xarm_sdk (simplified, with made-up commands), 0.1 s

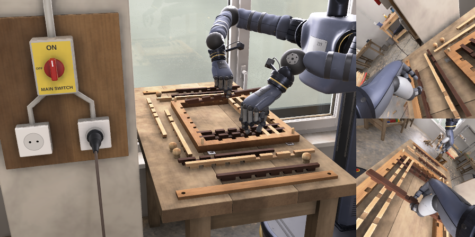R 445 -74 93, -5 -1 -100, 3 100 -1, 2, tips 15 35 124, 16 58 125, 7 45 63, -10 43 56, -22 42 51. L 511 365 132, 0 0 -100, -100 -7 0, 10, tips 15 -28 124, 15 -64 125, 6 -43 74, -10 -40 66, -22 -39 59. Base. Camera 932 1355 587, -18 -91 -37, -98 20 -2
right.set_servo_cartesian([444.6, -74.2, 93.4, -179.4, -2.7, 178.1])
right.set_gripper_position(18)
right.move_thumb(15.1, 34.6, 123.9)
right.move_index(15.8, 58.3, 125.0)
right.move_middle(6.5, 44.9, 62.9)
right.move_ring(-10.1, 43.1, 55.9)
right.move_little(-21.7, 41.8, 50.7)
left.set_servo_cartesian([510.7, 365.5, 131.6, -179.8, -0.2, -85.7])
left.set_gripper_position(91)
left.move_thumb(15.3, -28.4, 123.9)
left.move_index(15.2, -64.4, 125.4)
left.move_middle(6.2, -43.2, 73.6)
left.move_ring(-9.9, -39.8, 66.1)
left.move_little(-21.7, -39.2, 59.5)
base.move(0.0, 0.0, 0.0)

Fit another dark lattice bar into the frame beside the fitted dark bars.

right.set_servo_cartesian([444.8, -17.5, 93.3, -179.8, -3.1, 177.6])
right.set_gripper_position(0)
right.move_thumb(15.9, 48.1, 119.2)
right.move_index(17.8, 45.4, 120.1)
right.move_middle(6.5, 44.3, 63.0)
right.move_ring(-10.4, 42.5, 56.0)
right.move_little(-21.3, 41.8, 50.7)
left.set_servo_cartesian([501.8, 393.5, 135.3, -179.8, 0.0, -85.2])
left.move_thumb(15.4, -28.3, 123.9)
left.move_index(15.0, -64.1, 125.3)
left.move_middle(6.0, -43.3, 73.7)
left.move_ring(-10.0, -39.8, 66.2)
left.move_little(-21.3, -39.7, 59.1)
